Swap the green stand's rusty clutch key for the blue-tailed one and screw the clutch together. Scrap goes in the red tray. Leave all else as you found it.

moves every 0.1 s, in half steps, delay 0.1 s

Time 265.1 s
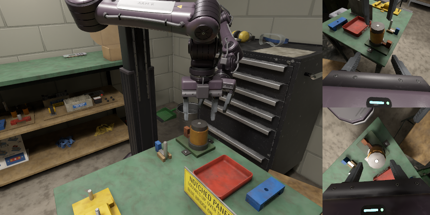C527 R528579379500600500600500492070e456499386 L544585406456555429415500552080e580518526

hold
R498498500
R498498500500502500493
R498510500
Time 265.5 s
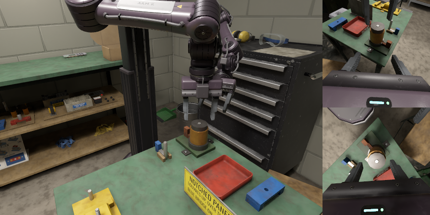C527 R527579379500600500600500491070e456499386 L544585406456555429415500552080e580518526

R498528502
R498532502
R498524502
R498514502
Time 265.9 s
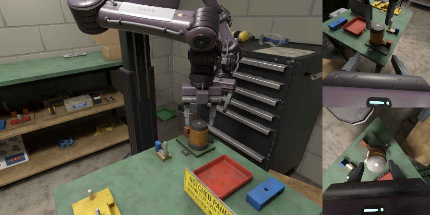C527 R528585379500600500600500491063e456501388 L544585406456555429415500552080e580518526

hold
hold
R498498500500498500460
R498498500500500500460
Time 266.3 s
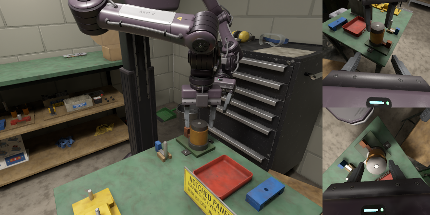C527 R527586379500600500600500491063e456501388 L544585406456555429415500552080e580518526

R498498500500500500460
hold
R498498502498500500460
R496498503498500500490
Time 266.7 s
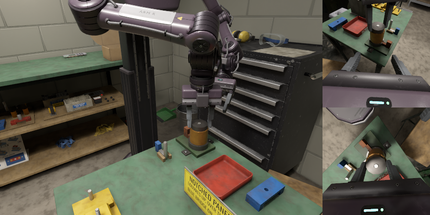C527 R528586379500600500600500491051e456501388 L544585406456555429415500552080e580518526

R496498503500500500490
R496498503500500500490
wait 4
R498498502500454500500
R498498502500408500500
R496498503500392500500
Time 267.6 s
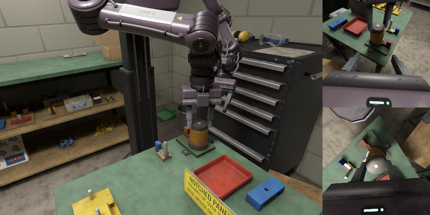C527 R528586379500600500599500515051e456499387 L544585406456555429415500552080e580518526

R496498503500392500500e510474484
R496498503500390500500
R496498503500390500500
R496498503500392502500
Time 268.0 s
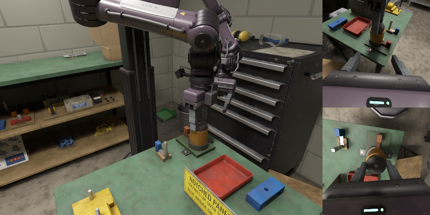C527 R528586379500600500556500583051e457494384 L544585406456555429415500552080e580519526

R496498503500392502500
R496498503500390500500
R496498503500390500500e515472490
R496498501500392500500
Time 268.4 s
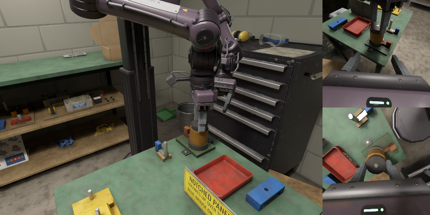C527 R528586379500600500477500597051e459489381 L544585406456555429415500552080e580518526

R496498501500392500500
R496498501500390500500
R496498501498390500500
R496498501498392500500e521468493
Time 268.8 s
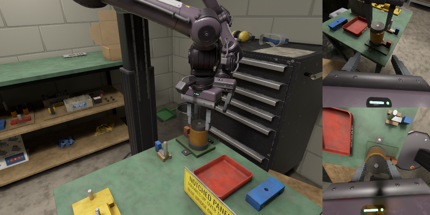C527 R528585379500600501413500549051e461484380 L544585406456555429415500552080e580518526

R496498501500392500500
R496498501500392500500
R498498500498392500500
R498498500498390500500
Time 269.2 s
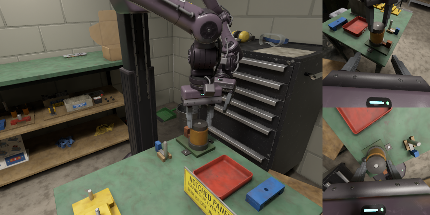C527 R528585379500600500405500469051e464477378 L544585406456555429415500552080e580519526

R498498500500390500500
R498498500500390500500
R498498500500392500500e525466502
R498498500500392500500
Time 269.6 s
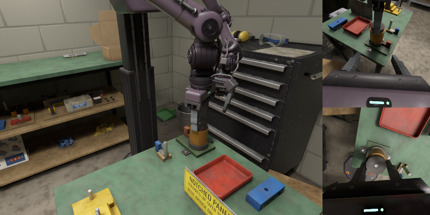C527 R528585379500600500459500409051e468470378 L544585406456555429415500552080e580519526

R498498500500392500500
R498498500500390500500e513488504
R498498502500390500500e507498503
R498498502500392500500e507500503
